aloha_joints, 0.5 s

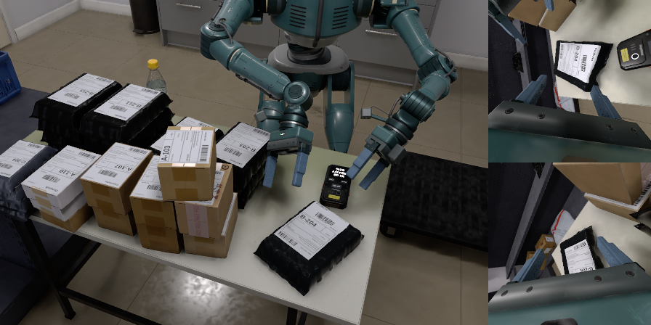R joints 86 15 -98 67 -142 63 -52, 714 -99 165, 78 -15 -61, -57 -58 -58, 100. L joints 64 21 -50 63 -107 59 -112, 684 80 160, 47 -57 -68, -47 49 -74, 85. Torso joints 303. Camera 1445 -126 820, -77 -6 -64, -8 100 0
[1.122, 0.372, -0.878, 1.096, -1.861, 1.025, -1.959, 0.77, 1.508, 0.258, -1.702, 1.162, -2.479, 1.102, -0.910, 0.91, 0.303]

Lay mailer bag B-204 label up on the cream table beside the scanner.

done
